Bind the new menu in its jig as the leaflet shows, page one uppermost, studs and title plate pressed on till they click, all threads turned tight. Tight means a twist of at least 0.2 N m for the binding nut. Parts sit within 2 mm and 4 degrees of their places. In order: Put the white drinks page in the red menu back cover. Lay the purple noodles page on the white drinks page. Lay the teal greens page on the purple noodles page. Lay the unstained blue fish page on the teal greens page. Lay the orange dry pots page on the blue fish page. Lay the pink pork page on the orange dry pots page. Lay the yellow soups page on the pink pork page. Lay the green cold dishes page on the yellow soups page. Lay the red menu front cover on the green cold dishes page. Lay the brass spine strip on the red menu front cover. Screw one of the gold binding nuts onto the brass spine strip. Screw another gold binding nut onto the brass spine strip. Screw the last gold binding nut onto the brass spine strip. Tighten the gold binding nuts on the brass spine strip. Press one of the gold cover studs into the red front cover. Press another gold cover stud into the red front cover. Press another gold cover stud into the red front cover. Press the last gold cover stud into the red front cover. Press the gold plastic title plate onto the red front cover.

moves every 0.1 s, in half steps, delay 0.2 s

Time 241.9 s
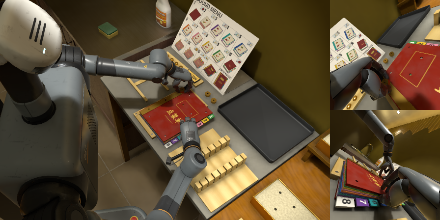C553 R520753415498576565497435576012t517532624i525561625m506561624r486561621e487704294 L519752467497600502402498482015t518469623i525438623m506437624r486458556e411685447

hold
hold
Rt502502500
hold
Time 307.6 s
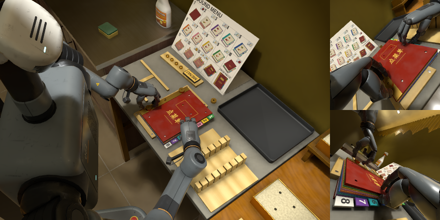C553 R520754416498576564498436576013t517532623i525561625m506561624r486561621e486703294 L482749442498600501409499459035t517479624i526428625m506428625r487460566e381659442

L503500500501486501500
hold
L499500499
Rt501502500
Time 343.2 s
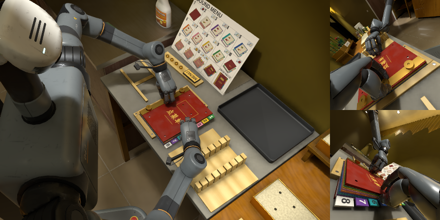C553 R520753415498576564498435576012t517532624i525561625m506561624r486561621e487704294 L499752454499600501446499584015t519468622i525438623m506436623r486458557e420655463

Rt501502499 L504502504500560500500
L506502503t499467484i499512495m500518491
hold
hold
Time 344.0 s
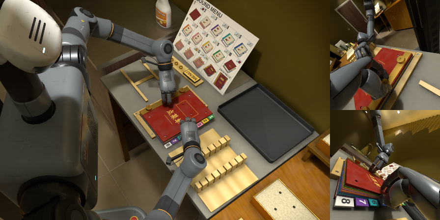C553 R520753415498576564497436576012t517532623i525561625m506561624r486561621e487704294 L499752455500600501481499598014t519468622i525438623m506436623r486458557e428659464

L506502503500566500500
L507500501500552500500
L506500500
hold
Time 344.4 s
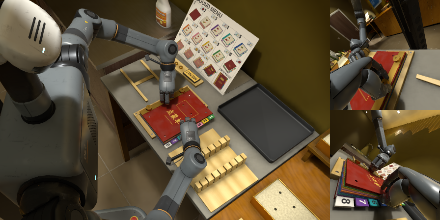C553 R520753415498576564497436576012t516532624i525561625m506561624r486561621e487704294 L499752455500600501500499600014t519468622i525439623m506435623r486458557e433661463

Lt497468485i500510497
Rt502503499
L507500499
Lt498475490i500507498m500515493
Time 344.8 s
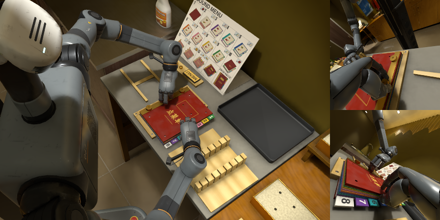C553 R520753415498576564498436576012t517533624i525561625m506561624r486561621e487704294 L499752455500600501515499599014t519468622i525439623m506435623r486458557e435662463

L506500500t498491497i500503499m500505498
L507502499t500501500i500499500m500499500
Lt500501500i500499500m500499500
L504498499t499501500i500498500m500498500
L504486501t499501500i500497500m500498500
Rt501502499 L504474501500498500500t498506500i501493501m500494500r500501501
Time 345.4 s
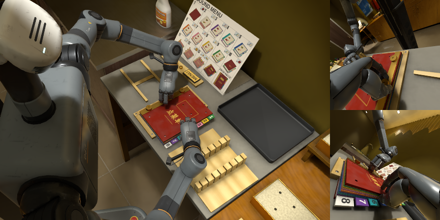C553 R520753415498576564498436576012t517533623i525561625m506561624r486561621e487704294 L499752455500600501515499599018t520470623i525438623m506433623r486458557e436662463

R499500501 L503480500500484500500t497508500i501492501m500495501r500501505
L499492499500466500500i501493501m500498501r500502506
Rt501502500 L499498501500446500500t499503501i500498501m500500501r500501506e458490500
L501500501499432499500r500501505
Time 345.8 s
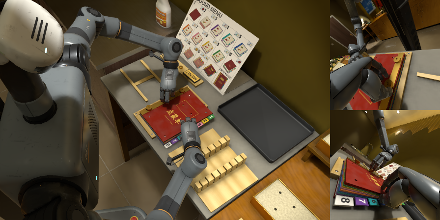C553 R520754415498576564498435576011t517533623i525561625m506561624r486561621e487704294 L500749455500600501507499600032t518477623i526429624m506428624r487459560e434659464

Rt501502500 L500500500499424499500i500501500
L500498500500422500500r500500502
L500500500500422500500
L500500500500422497500i500499500
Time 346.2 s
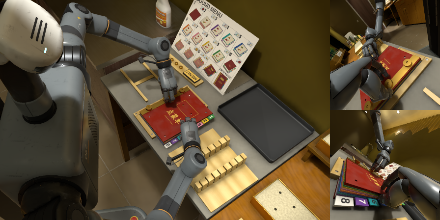C553 R520754415498576564498436576012t517532623i525561625m506561624r486561621e487704294 L500749455499600502457498590034t517479624i526429625m506428625r487460566e424655464

L501500501500422497500
Rt500502500 L500500500500422500500
L503500500500422500500
L503500500500422500500
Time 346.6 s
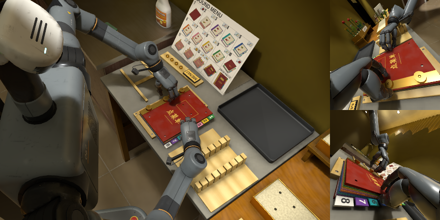C553 R520754415498576564498435576012t517532623i525561625m506561624r486561621e487704294 L501748455499600501414498552034t517479624i526428625m506428625r487460566e415648463

L501500499500424500500
L501500499501424499500
L504500501501422499500
Rt501502500 L500500503501424501500
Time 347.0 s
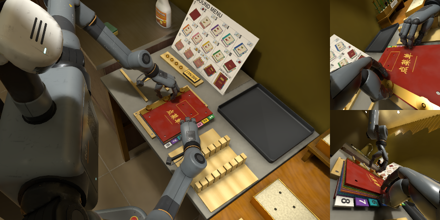C553 R520753415498576564498435576012t516532624i525561625m506561624r486561621e487704294 L501748454498600500400498497034t517479624i526428625m506428625r487460566e417637464

L496502501503440503500
L494502500501458501500
L497500500501476501500
Rt502502499
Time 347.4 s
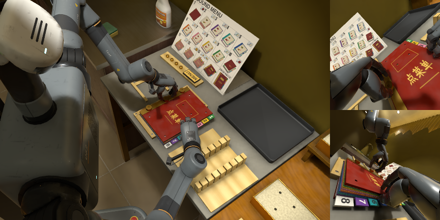C553 R520753415498576565498435576012t516532624i525561625m506561624r486561621e487704294 L502748455498600501414499449034t517479624i526428625m506428625r487460566e422636465

hold
hold
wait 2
L501510501
L501520501
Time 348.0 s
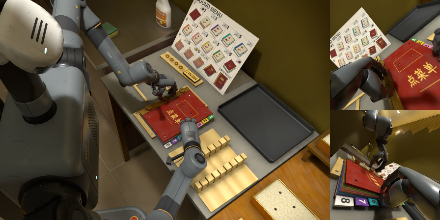C553 R520754415498576564498436576012t517532623i525561625m506561624r486561621e487704294 L501748455497600501418498443034t517479624i526428625m506428625r487460566e422638465

L500518500
L499512501
Rt501502500
hold
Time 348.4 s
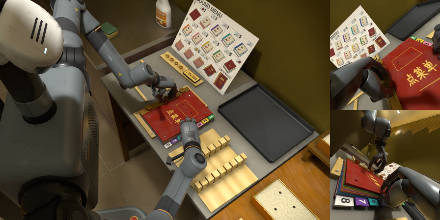C553 R520754415498576564498436576012t517532623i525561625m506561624r486561621e487704294 L502751455497600501418498443034t517479624i526428625m506428625r487460566e420642465

hold
L500502500
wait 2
L506502503
Rt500503499 L511502506
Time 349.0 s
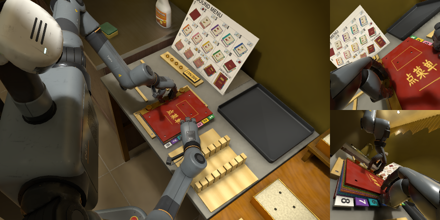C553 R520753415498576564498435576012t517532624i525561625m506561624r486561621e487704294 L502752455498600501418499443034t517479624i526428624m506428625r487460566e420643465

L516502510m500499500
L517500514t500498500
L511502514t500495499i500499501
Rt502502500 L506502514t500491499
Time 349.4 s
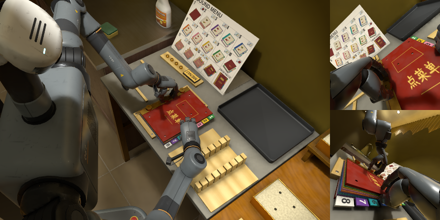C553 R520753415498576565497435576012t516533623i525561625m506561624r486561621e487704294 L503752456497600501418498443039t516484624i526429624m506428625r487460566e421644465

L502502516t501488499
L499502518t501486498i500498500
L499502518t500484498
Lt500483498i500498500
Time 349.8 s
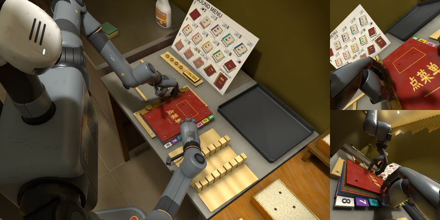C553 R520753415498576565498435576012t516533624i525561625m506561624r486561621e487704294 L504751457498600501418498443042t517487624i526429625m506428625r487460566e421644465

L503502511t500482498
Lt500481497
Rt502502499 Lt500480497
Lt500480497
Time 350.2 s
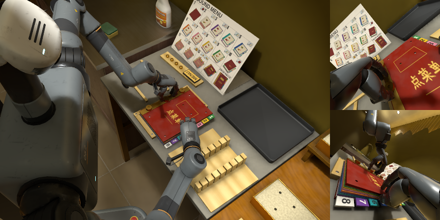C553 R520753415498576565497435576012t516533624i525561625m506561624r486561621e487704294 L503751458498600500417498444041t517485624i526427625m506428625r487460566e421643465

Lt500483497i500495500m500496500
L499502507
L492502500t499483497i501494500
L484502499
L479502499t500488497
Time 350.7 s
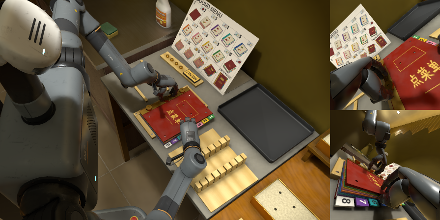C553 R520753415498576565497435576012t517532623i525561625m506561624r486561621e487704294 L502752457498600501418498443041t517481624i526423625m506424625r487460566e420643465

L483502500500500500500t500493498i500501500
Lt500498499i500502500
Rt501502500 Lt500503501i500503500
Lt500510502i500503500
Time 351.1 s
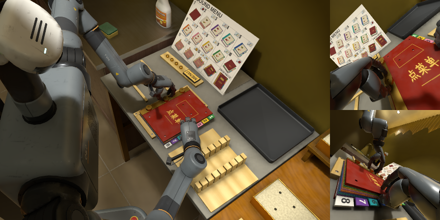C553 R520754415498576565498435576012t517532623i525561625m506561624r486561621e487704294 L499752456498600501417499444032t516470621i527420625m506424625r487460566e419641465

Lt501511502i500504500
Lt500509501
L499498501t500502501m500502500
L499484501t500498500i500501500m500501500
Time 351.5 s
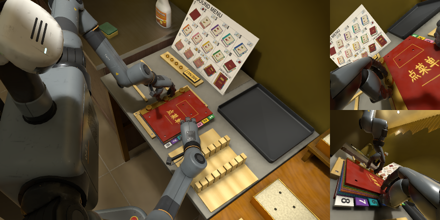C553 R520753415498576565498435576012t517532623i525561625m506561624r486561621e487704294 L499752457498600501418499443040t517480623i526422625m506424625r487460566e419641465

L494470497t501490499i500503500m500504499r500500499
L474474478t501485497i500507499m500507498r500500497
L452486458t500503500i500502500m500501500r500500501
L436494445m500498501
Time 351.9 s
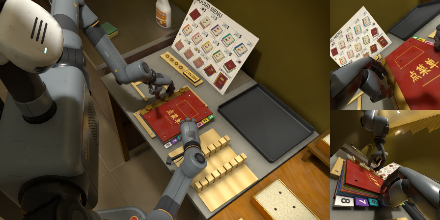C553 R520754415498576564498436576012t517532624i525561625m506561624r486561621e487704294 L498748456498600501418499443036t517478623i526424625m506426624r487460566e421635465

L432500444r500500502
L449510458e494500500
L471518475
L489524489
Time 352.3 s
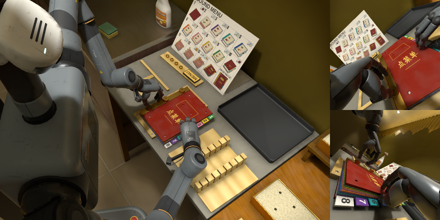C553 R520753415498576564498435576012t517532623i525561625m506561624r486561621e487704294 L485746444498600501418499443037t517480623i526426625m506427625r487460567e422627464

L494526497
L497516500
hold
Rt500503500
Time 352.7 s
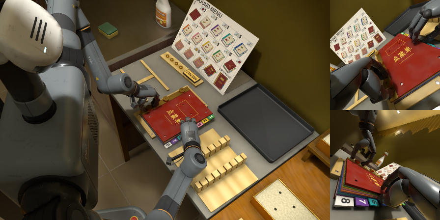C553 R520754415498576564498436576012t517532624i525561625m506561624r486561621e487704294 L482751442498600501418499443038t517480623i526426625m506426625r487460567e417634464

L501502501
hold
Rt501502500 Li500499500
L501502501
L510502504
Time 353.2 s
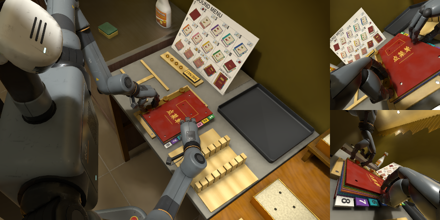C553 R520753415498576564498435576012t516533624i525561625m506561624r486561621e487704294 L482751442498600501418499443037t517480623i526427625m506426625r487460567e417635464

L518502510
L521502513
Rt502502499 L520502514i500498500m500499500
L513502515t500496500i500497501
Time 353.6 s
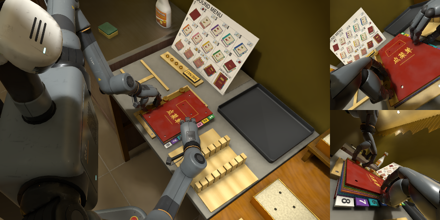C553 R520753415498576564498435576012t516533624i525561625m506561624r486561621e487704294 L485751443498600501418499443039t517483623i526427624m506427624r487460567e417636464

L507502515t501491500
L500502517t501488500
L497502520t500485499
Lt499483499
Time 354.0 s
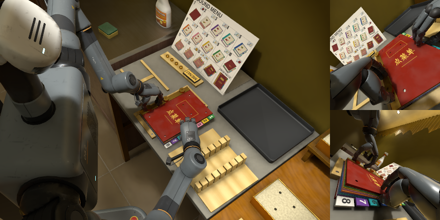C553 R520753415498576565497435576012t517533624i525561625m506561624r486561621e487704294 L486751444498600500418498443047t517490624i526426625m506426624r487460567e417636464

Lt498482498
L502504513t497480498
Lt497479498
L503504514t497478497
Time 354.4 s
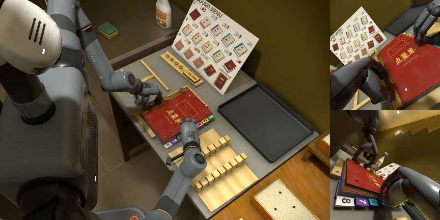C553 R520753415498576565498435576012t517533624i525561625m506561624r486561621e486704294 L485751445498600500418498443047t519489624i526425625m506426624r487460567e418635464

Lt497477496i500501499
L503504514t497476496i500502499
L499502504t499476496
L493502493t500476496i500502500
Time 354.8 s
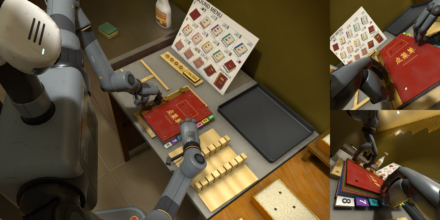C553 R520753415498576565497435576012t517533624i525561625m506561624r486561621e486704294 L485751445498600500418499443045t516486624i526424625m506426624r487460567e418635464

L486502489t501478495i500502500
L483502492t502482496i500503500
L489502497t503487497
L496498501t503492498
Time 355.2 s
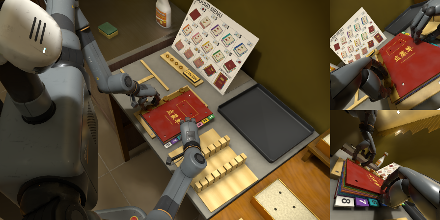C553 R520753415498576565498435576012t517532624i525561625m506561624r486561621e487704294 L482751444499600501418499443033t514475623i526424624m506426624r487460567e417635464

L500484503t503496499i500503500
L509470506t503499500
L534472519t502502500i500499500
L558486535t500510502
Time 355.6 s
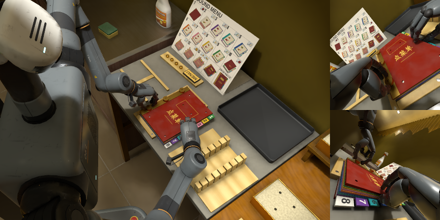C553 R520753415498576564498436576012t517532624i525561625m506561624r486561621e487704294 L481749443498600501418499443024t517467621i526427624m506426624r487460567e418632464

L575494546t499512502
L584498552t499510502
L587498554
Rt500501500 L588498553
